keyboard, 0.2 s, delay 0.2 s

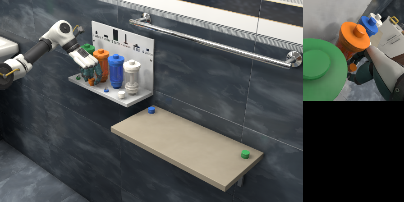R -230 676 1479, 5 100 7, 89 -2 -45, 33, tips 15 23 124, 24 71 125, 7 71 125, -10 40 62, -21 39 58. Base. Camera 760, 1 46 89, 100 -2 0

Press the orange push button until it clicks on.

> d1 r15 s1 x1 ring 0 0 2
